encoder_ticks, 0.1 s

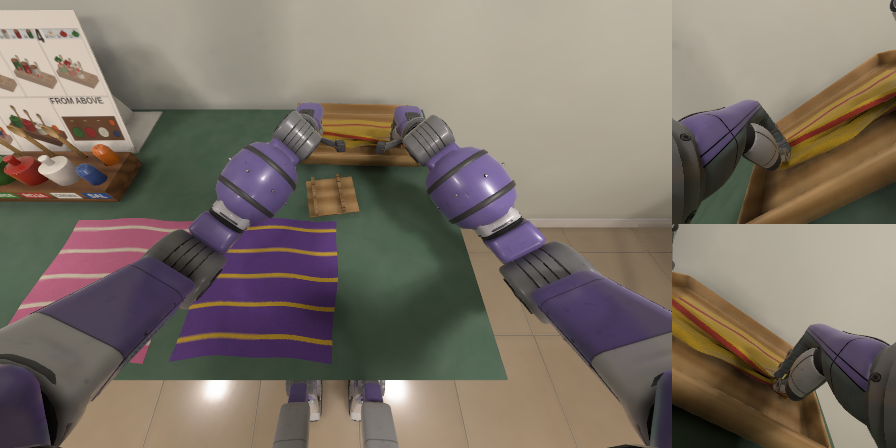R joints 62 26 -37 90 0 -54 45, 676 -162 38, 42 -2 -91, 91 -4 42, 0, tips 15 31 124, 21 45 124, 3 43 124, -13 47 122. L joints 65 11 -39 83 -7 -56 43, 684 51 40, 42 -1 -91, -90 3 -42, 0, tips 13 -44 122, 17 -51 125, 3 -44 123, -12 -47 121. Torso joints 410. Base. Head 0 60. Camera 160 0 453, 50 0 -87, 0 -100 0
2753,2342,1627,3071,2050,1433,2560,0,15,31,124,21,45,124,3,43,124,-13,47,122,2787,2177,1600,2994,1964,1413,2539,0,13,-44,122,17,-51,125,3,-44,123,-12,-47,121,410,0,0,2048,2048,2731

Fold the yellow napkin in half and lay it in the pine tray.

2754,2343,1627,3071,2050,1433,2560,0,16,44,120,21,49,124,3,51,125,-14,58,123,2787,2177,1600,2994,1964,1413,2539,0,16,-46,120,20,-50,123,3,-52,124,-13,-56,122,410,0,0,2048,2048,2731
